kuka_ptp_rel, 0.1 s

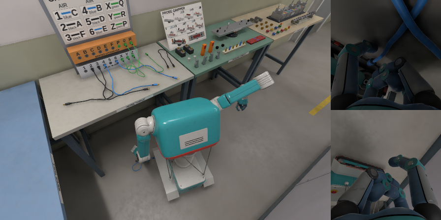R joints 59 147 -92 126 -66 50 -6, 164 -595 507, -28 -1 -96, -94 18 28, 0, tips 0 18 95, 15 0 123, 0 -16 67, -15 0 123. L joints 12 7 11 59 -139 67 39, 198 270 12, -18 -50 -85, 29 80 -53, 0, tips 0 -18 95, 26 0 123, 0 16 67, -25 0 123. Torso joints 17. Base. Camera -453 334 1597, 59 -21 -78, -32 -95 1

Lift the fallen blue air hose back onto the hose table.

L: SET_index({index_x -1.7, index_y 0.0, index_z 0.6})
